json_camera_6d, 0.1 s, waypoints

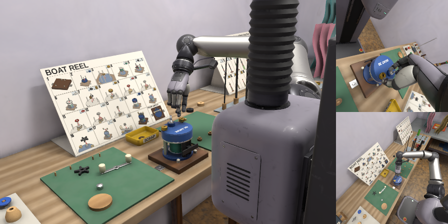R 39 -3 851, 5 93 35, -43 34 -84, 13, tips 12 21 104, 13 57 105, 5 37 62, -8 34 55. Base. Camera 429, -5 -94 -35
{"arm": {"position": [0.039, -0.003, 0.851], "rotation": [0.904, 0.107, -0.415, -0.425, 0.340, -0.839], "gripper": 0.013, "thumb": [0.012, 0.021, 0.104], "index": [0.013, 0.057, 0.105], "middle": [0.005, 0.037, 0.062], "ring": [-0.008, 0.034, 0.055]}, "base": [0.000, 0.000, 0.000]}

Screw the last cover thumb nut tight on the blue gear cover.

{"arm": {"position": [0.040, 0.012, 0.857], "rotation": [0.899, 0.109, -0.424, -0.434, 0.333, -0.837], "gripper": 0.013, "thumb": [0.012, 0.021, 0.104], "index": [0.012, 0.058, 0.105], "middle": [0.005, 0.037, 0.061], "ring": [-0.008, 0.034, 0.055]}, "base": [0.000, 0.000, -0.001]}
